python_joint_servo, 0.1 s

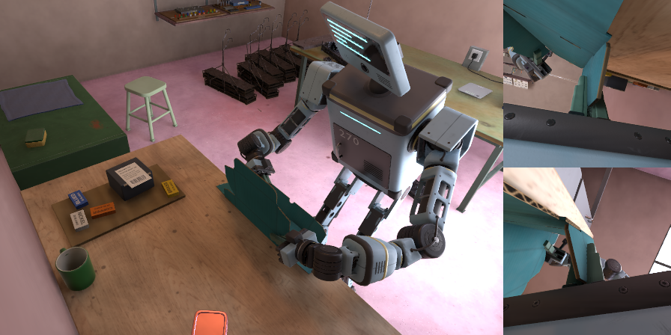R joints 37 23 -12 116 80 -73 100, 465 -94 933, 23 90 -37, -84 0 -54, 3. L joints 84 27 -49 64 115 -75 113, 615 94 975, -3 -91 -42, 100 0 -7, 3. Torso joints 431. Base. Camera 1120 537 1772, -51 -58 -63, -78 63 5
right.servo_j([0.651, 0.399, -0.203, 2.016, 1.389, -1.272, 1.739])
right.gripper.move(0.003)
left.servo_j([1.469, 0.474, -0.853, 1.111, 2.015, -1.306, 1.965])
left.gripper.move(0.003)
torso.move(0.431)
base.move(0.000, 0.000, 0.000)

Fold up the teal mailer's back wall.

right.servo_j([0.762, 0.394, -0.241, 1.870, 1.467, -1.393, 1.981])
right.gripper.move(0.000)
left.servo_j([1.441, 0.448, -0.841, 1.048, 2.002, -1.294, 1.859])
left.gripper.move(0.000)
